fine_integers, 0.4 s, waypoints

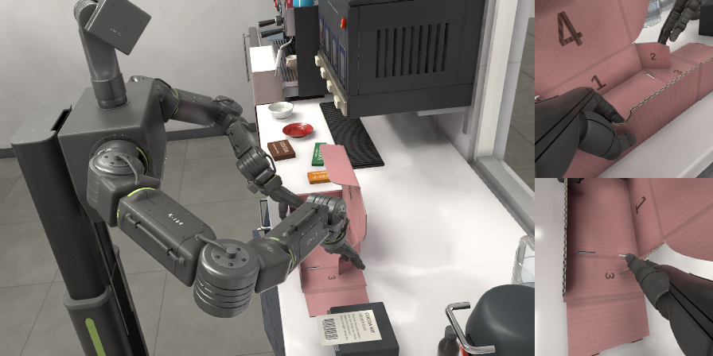R 472 -202 946, -25 -25 -94, 67 65 -35, 25, tips 47 87 63, 21 121 81, 3 128 86, -15 119 85, -33 100 75. L 421 19 923, -5 -34 -94, -98 19 -1, 0, tips 14 -35 103, 14 -45 104, 4 -44 104, -10 -42 102, -24 -43 92. Base. Camera 315 -1042 1725, 4 86 -51, 99 -10 -8
47198,-20185,94644,-11490,-27313,4993,2482,4654,8723,6262,2131,12092,8091,320,12838,8560,-1456,11902,8535,-3299,10035,7517,42056,1857,92276,18236,-22078,3356,0,1360,-3462,10284,1424,-4461,10366,435,-4373,10405,-985,-4179,10219,-2359,-4310,9175,0,0,0

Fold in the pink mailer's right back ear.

46837,-14034,95218,-8586,-28167,6253,2450,4683,8767,6293,2413,12048,8144,324,12841,8554,-1521,12133,8212,-3347,10209,7265,41993,1805,91718,18298,-21966,3226,0,1453,-5665,9183,1624,-3163,9866,436,-3741,10117,-986,-3786,10021,-2351,-4306,9175,-4,-11,1
